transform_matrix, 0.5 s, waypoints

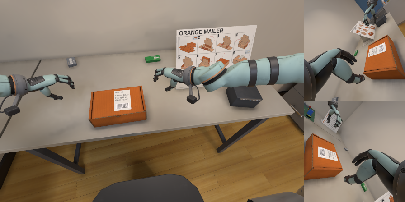R 481 -110 191, 29 31 -91, 62 66 42, 45, tips 13 10 105, 18 68 105, 3 68 105. L 489 251 192, 20 -27 -94, -56 75 -34, 44, tips 12 -11 104, 18 -68 105, 3 -68 105. Base. Head -8 49. Camera 112 -11 587, 59 -10 -80, -15 -99 1
right matrix: -0.727 0.623 0.289 0.481 0.687 0.657 0.311 -0.110 0.004 0.424 -0.906 0.191; gripper: 0.045; thumb: 0.013 0.010 0.105; index: 0.018 0.068 0.105; middle: 0.003 0.068 0.105
left matrix: -0.801 -0.564 0.203 0.489 -0.599 0.753 -0.273 0.251 0.001 -0.340 -0.940 0.192; gripper: 0.044; thumb: 0.012 -0.011 0.104; index: 0.018 -0.068 0.105; middle: 0.003 -0.068 0.105
base: 0.000 0.000 0.000
head: -0.148 0.847

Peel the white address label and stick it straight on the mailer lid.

done
